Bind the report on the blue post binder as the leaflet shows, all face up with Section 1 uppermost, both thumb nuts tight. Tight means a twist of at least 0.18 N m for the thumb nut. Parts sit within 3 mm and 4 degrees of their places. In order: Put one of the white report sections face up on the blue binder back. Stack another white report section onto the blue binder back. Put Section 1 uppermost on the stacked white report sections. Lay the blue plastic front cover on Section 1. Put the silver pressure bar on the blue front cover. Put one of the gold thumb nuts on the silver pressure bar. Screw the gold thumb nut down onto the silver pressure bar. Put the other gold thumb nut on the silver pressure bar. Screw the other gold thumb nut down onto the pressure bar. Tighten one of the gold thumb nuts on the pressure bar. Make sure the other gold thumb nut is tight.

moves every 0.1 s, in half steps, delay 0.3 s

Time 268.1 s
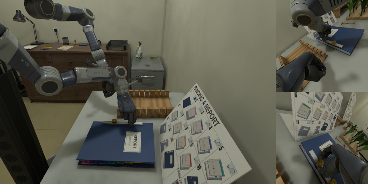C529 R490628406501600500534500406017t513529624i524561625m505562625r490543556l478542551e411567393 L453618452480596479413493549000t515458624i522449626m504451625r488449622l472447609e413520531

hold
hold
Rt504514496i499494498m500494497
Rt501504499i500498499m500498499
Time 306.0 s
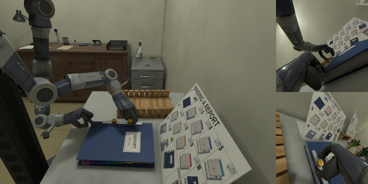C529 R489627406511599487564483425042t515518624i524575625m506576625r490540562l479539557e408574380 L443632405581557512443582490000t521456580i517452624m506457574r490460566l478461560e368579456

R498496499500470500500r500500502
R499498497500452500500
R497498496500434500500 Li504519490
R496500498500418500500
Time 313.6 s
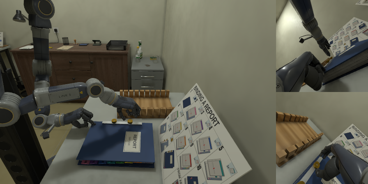C529 R489621406516599506592483535042t515518624i524575626m506575625r490541566l479539560e386580361 L443632405581557512443582490000t521456580i517452625m506457574r490460566l478461560e368579456

R502498501500464500500
R500500500502474501500
R498500499502484501500
R498500499500492500500
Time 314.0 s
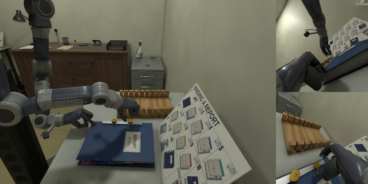C529 R489621406513599511572483567042t515518624i524575626m506575625r490541566l479539560e391580361 L443632405581557512443582490000t521456580i517452625m506457574r490460566l478461560e368579456

R500500500
hold
hold
R500514500t500501500i500498500m500498500
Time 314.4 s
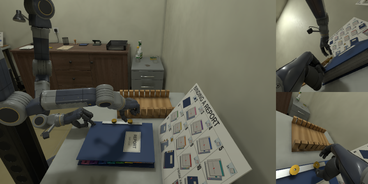C529 R489621406511598513562483576042t515518624i524575626m506575625r490541566l479539560e395580361 L443632405581557512443582490000t521456580i517452625m506457574r490460566l478461560e368579456

R500528500t501508499i500496499m500496499l500500499
R499530502t500503500i500496500m500497500
R499524502t500506499i500496499m500497499
R498514499t501515497i499492499m500492498r500500498l501500498
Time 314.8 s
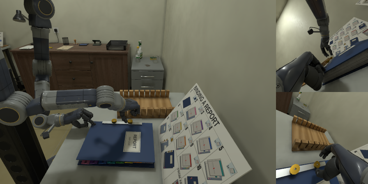C529 R489624406511598513562483576038t515520624i524573625m506573625r490541566l479539560e395580361 L443632405581557512443582490000t521456580i517452625m506457574r490460566l478461560e368579456

Rt500501500i500499500m500499500r500499500l501500500
R500500500t501508498i500495499m500496499r500500499l500500499
Rt499494502i501499501m500499502r500500501l500500501
Ri500498501m500497501l500500501
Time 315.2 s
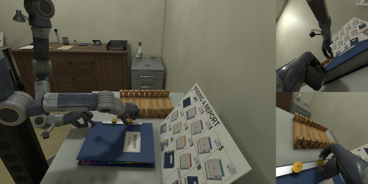C529 R489628406511598513562483576023t516529623i523567624m506567624r490541565l479539558e395580361 L443632405581557512443582490000t521456580i517452625m506457574r490460566l478461560e368579456

Ri500498501m500497501
Rt500498500i500495500m500495500
Ri500494500m500495500
Rt501503500i500499500m500499500
Rt501513498i499495498m500496498r500500499l500500499
Rt502523494i498490496m500491496r500500497l500500497
Rt503527490i498486495m499488494l501500497
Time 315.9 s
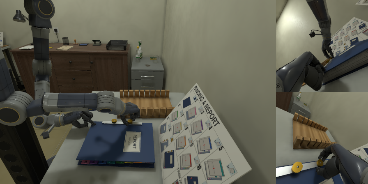C529 R489627406511598514562482576024t515524624i524563626m506563626r490540566l479539559e395580361 L443632405581557512443582490000t521456580i517452625m506457574r490460566l478461560e368579456

Rm499487494r500500497
Rt503526491i497485495m499486494r500500497l501501498
Rt503525491l500500498
Rr500500497l500500498
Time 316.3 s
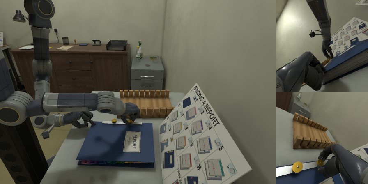C529 R489628406511598513562483576017t515530624i524562625m506562625r491540563l479539556e395580361 L443632405581557512443582490000t521456580i517452625m506457574r490460566l478461560e368579456

R500500500l500500498
Rr499501497l500501498
R500500500500502500500
R500500500500514500500
R500500500500526500500r500501499l500501499
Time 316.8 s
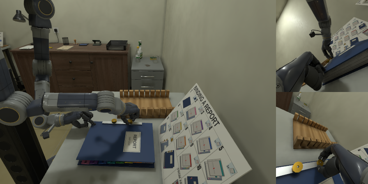C529 R489628406511598513562483576017t515530624i523562626m505562625r491540559l479539554e395580361 L443632405581557512443582490000t521456580i517452625m506457574r490460566l478461560e368579456

R500500500501532498500
R500500500501536498500
R500500500500538500500m500485493r500501499l500501499
R501500498500540500500
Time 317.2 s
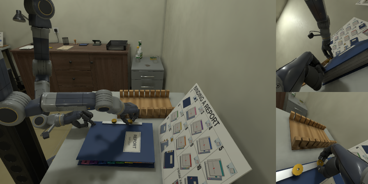C529 R489628406512599512570483570017t513530624i523561625m505562625r490541557l479541552e392580361 L443632405581557512443582490000t521456580i517452625m506457574r490460566l478461560e368579456

R501500498500540500500t510526491r500501499
R499500497500538500500
R497500501500538500500t512526490
R496500503500538500500
